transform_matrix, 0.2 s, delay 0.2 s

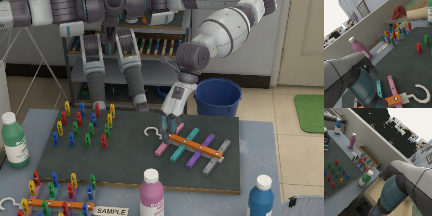R 550 -480 362, 0 0 -100, 100 0 0, 119, tips 21 -14 152, 30 130 154, 6 130 155. L 832 57 105, 0 -2 -100, -81 59 -1, 55, tips 21 -5 153, 21 -107 154, 8 -55 93. Camera 2087 -288 1240, -76 19 -63, 25 97 -1
right matrix: 0.001 1.000 0.000 0.550 1.000 -0.001 -0.001 -0.480 -0.001 0.000 -1.000 0.362; gripper: 0.119; thumb: 0.021 -0.014 0.152; index: 0.030 0.130 0.154; middle: 0.006 0.130 0.155
left matrix: -0.591 -0.806 -0.004 0.832 -0.806 0.591 -0.017 0.057 0.016 -0.007 -1.000 0.105; gripper: 0.055; thumb: 0.021 -0.005 0.153; index: 0.021 -0.107 0.154; middle: 0.008 -0.055 0.093

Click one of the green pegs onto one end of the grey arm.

right matrix: 0.000 1.000 0.001 0.550 1.000 0.000 -0.001 -0.479 -0.001 0.001 -1.000 0.363
left matrix: -0.487 -0.873 0.001 0.810 -0.873 0.487 -0.011 -0.018 0.009 -0.006 -1.000 0.110; gripper: 0.032; thumb: 0.021 -0.022 0.153; index: 0.022 -0.089 0.155
